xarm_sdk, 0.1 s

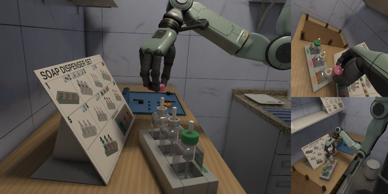R 487 191 207, 0 -1 -100, 23 97 0, 32, tips 20 30 148, 31 81 150, 8 82 149, -14 51 68. Base. Camera 295 766 341, 36 -89 -28, -92 -39 4
arm.set_servo_cartesian([487.4, 191.5, 206.6, -179.8, 0.3, 166.5])
arm.set_gripper_position(239)
arm.move_thumb(19.6, 30.0, 148.5)
arm.move_index(30.5, 81.4, 150.0)
arm.move_middle(7.8, 81.6, 149.2)
arm.move_ring(-13.7, 51.3, 67.6)
base.move(0.0, 0.0, 0.0)

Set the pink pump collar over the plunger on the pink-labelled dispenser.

arm.set_servo_cartesian([472.6, 215.2, 217.5, -179.9, -0.2, 175.5])
arm.set_gripper_position(129)
arm.move_thumb(20.5, 39.0, 147.1)
arm.move_index(29.8, 75.9, 148.9)
arm.move_middle(7.8, 77.6, 148.1)
arm.move_ring(-13.7, 51.4, 67.5)
base.move(0.1, 0.0, 0.0)
